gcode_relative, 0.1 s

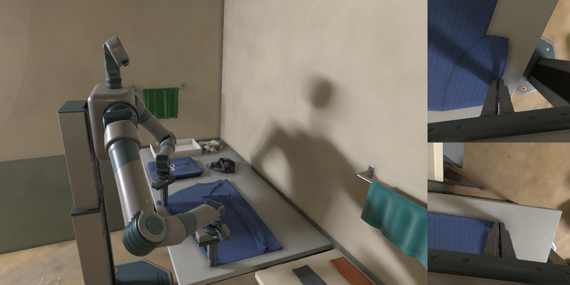R 385 -416 15, 0 0 -100, -100 -6 0, 3. L 247 74 15, -1 0 -100, -82 -57 0, 4. Base. Camera 122 -1284 900, 27 89 -36, 96 -28 2

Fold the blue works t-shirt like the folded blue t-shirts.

T1 G91 G1 X-0.1 Y0.3 Z1.0 A0.0 B0.0 C0.0 S0.0
T2 G91 G1 X1.0 Y0.5 Z1.5 A-0.2 B-0.1 C0.0 S3.1
